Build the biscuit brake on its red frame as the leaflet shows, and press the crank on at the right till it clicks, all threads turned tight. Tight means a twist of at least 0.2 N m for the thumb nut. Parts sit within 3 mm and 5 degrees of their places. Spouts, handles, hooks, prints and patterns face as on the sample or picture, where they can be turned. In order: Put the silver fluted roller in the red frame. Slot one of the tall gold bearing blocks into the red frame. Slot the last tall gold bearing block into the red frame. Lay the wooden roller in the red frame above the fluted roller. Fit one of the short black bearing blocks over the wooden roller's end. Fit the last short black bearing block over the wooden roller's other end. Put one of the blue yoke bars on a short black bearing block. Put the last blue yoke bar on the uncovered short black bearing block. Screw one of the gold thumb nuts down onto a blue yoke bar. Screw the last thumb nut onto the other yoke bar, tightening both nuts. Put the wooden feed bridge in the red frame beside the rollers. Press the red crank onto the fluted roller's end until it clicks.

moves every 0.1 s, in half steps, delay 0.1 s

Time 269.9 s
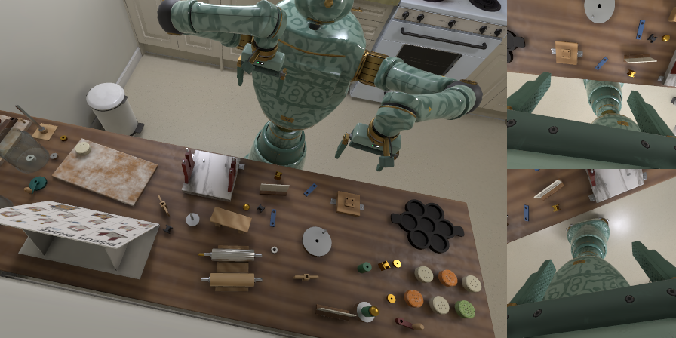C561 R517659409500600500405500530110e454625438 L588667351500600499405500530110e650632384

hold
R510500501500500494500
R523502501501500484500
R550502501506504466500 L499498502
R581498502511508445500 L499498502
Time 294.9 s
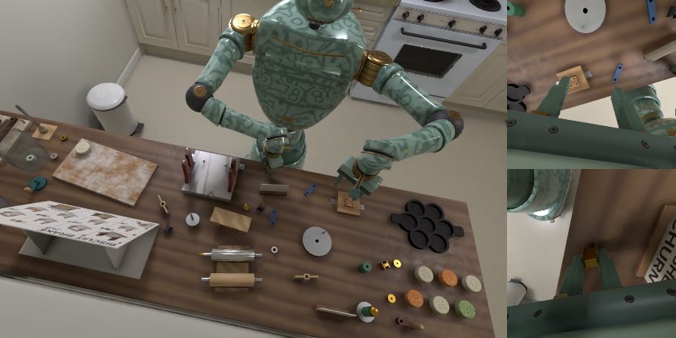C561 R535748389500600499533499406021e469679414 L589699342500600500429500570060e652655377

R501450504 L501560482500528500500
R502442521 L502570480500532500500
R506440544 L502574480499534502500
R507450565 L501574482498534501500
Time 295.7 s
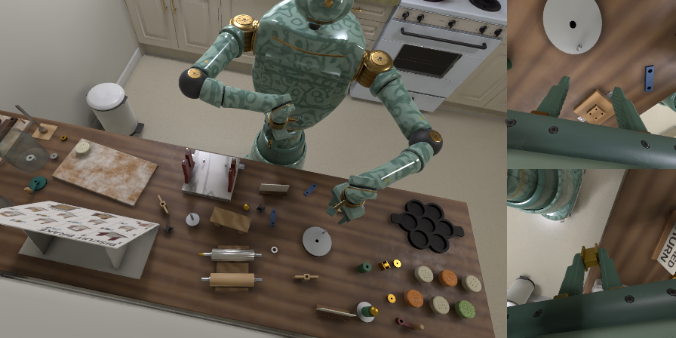C561 R537729409499600499533499406021e466664415 L590729333500600500467500594060e650674375

R502478534 L500532492498514499500
R502488515 L501514496
hold
R499498502 L500498500499500502500
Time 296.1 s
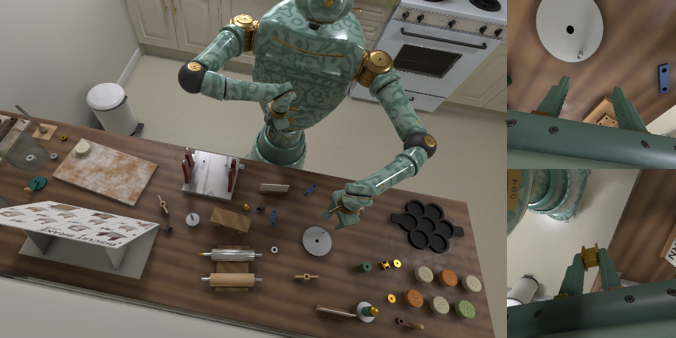C561 R537725415499600500533500406021e466658415 L590735331500600500476500597060e648679375

hold
hold
hold
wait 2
B503498498
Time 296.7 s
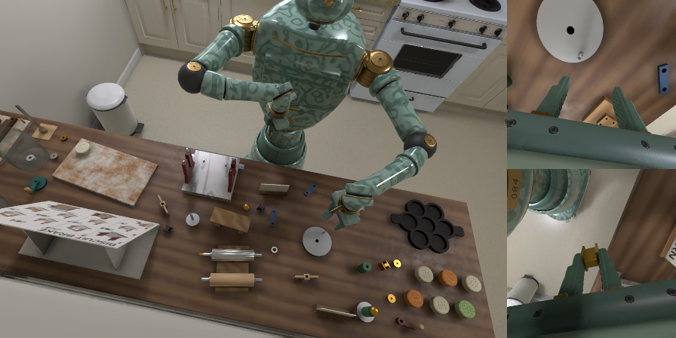C561 R537725415499600500533500406021e466658415 L590735331500600500476500597060e648679375

B506495495
B510492493
B513490491
B515488489
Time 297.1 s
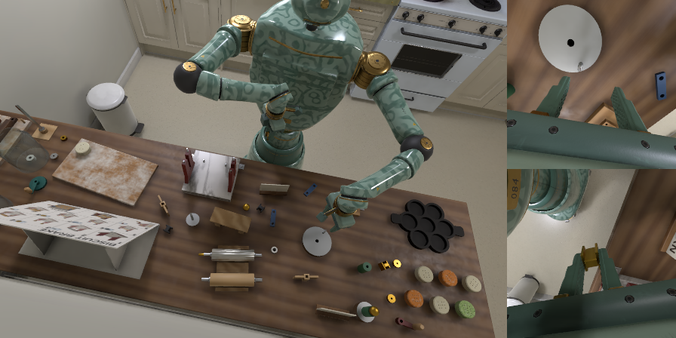C561 R532725413499600500531500405021e461658414 L583734328500600500478500597060e642679371

B517487486
B520485485
B522483484
B523482483
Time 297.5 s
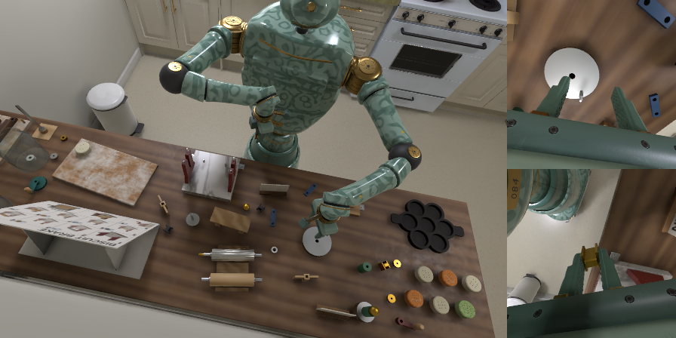C561 R520725408499600500527500404021e449658413 L568735321500600500482500598060e628679361

B524481481
B525480481
B525480481
B526480481
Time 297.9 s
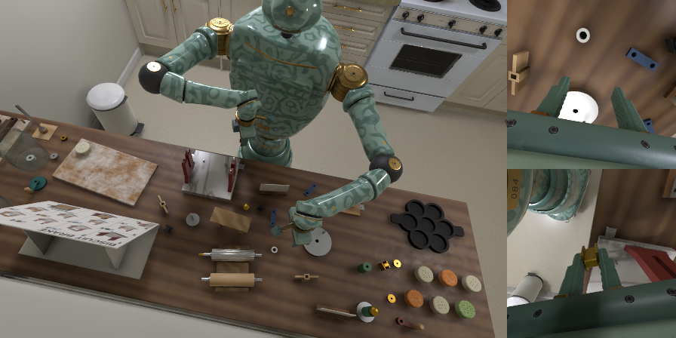C561 R506725404499600500522500402021e437658412 L550734315500600500487500599060e614679353

B525480481
B524481482
B523482483
B521483484
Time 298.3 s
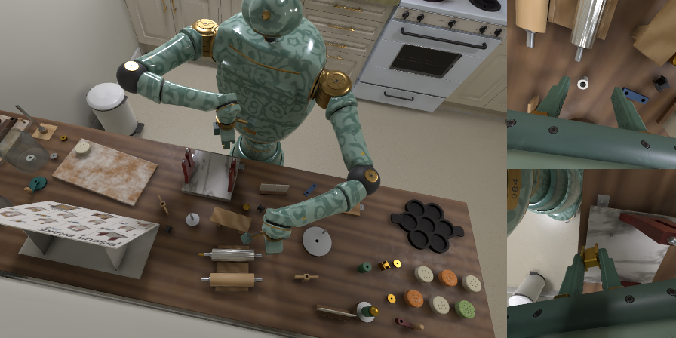C561 R490725400499600500516500401021e422658412 L528735308500600500493500600060e595679343

B519485485
B517487487
B515489489
B512491491
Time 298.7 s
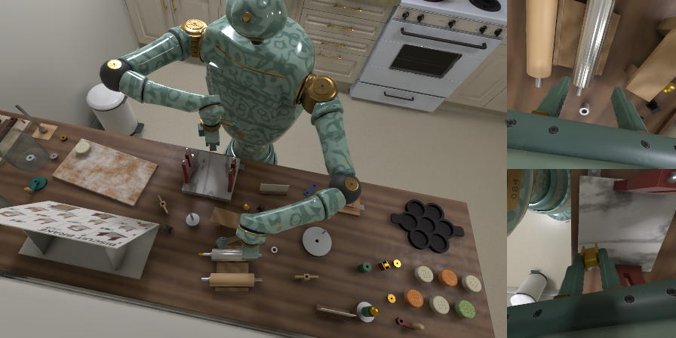C561 R478725397499600500512500401021e410658412 L512735304500600500497500600060e580679336

B508493493
B505496496
hold
hold
